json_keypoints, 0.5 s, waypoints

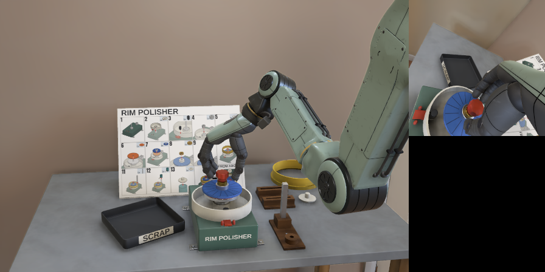R 609 -37 166, 1 0 -100, 76 65 0, 45, tips 19 24 148, 27 88 150, 5 88 150, -16 88 145. Base. Camera -258 573 643, 79 -51 -34, -54 -84 1
{"arm": {"points": [608.2, -36.3, 285.5, 584.6, -57.6, 165.4, 633.5, -15.4, 165.7], "thumb": [19.3, 24.2, 148.2], "index": [27.3, 87.9, 149.8], "middle": [4.9, 88.0, 150.0], "ring": [-16.1, 88.2, 145.4]}, "base": [0.0, 0.0, 0.000]}

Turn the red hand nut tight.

{"arm": {"points": [608.8, -35.9, 286.5, 586.7, -55.2, 166.6, 630.9, -16.9, 166.5], "thumb": [19.3, 27.7, 149.2], "index": [27.3, 83.9, 149.8], "middle": [4.9, 83.4, 150.0], "ring": [-16.1, 83.7, 145.4]}}
